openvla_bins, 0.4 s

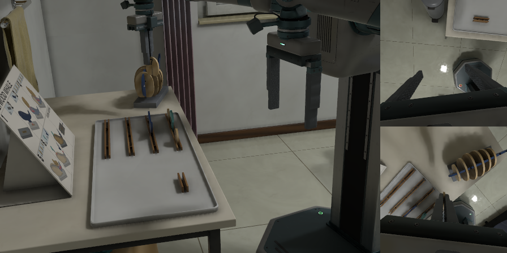R -148 -234 1750, 5 93 36, 66 -30 69, 5. L 217 -30 1057, 5 93 37, -39 -32 86, 128. Base. Camera 1353, -5 -93 -36

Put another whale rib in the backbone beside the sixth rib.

121 89 190 125 91 113 0 128 128 128 128 128 128 255 128 128 128
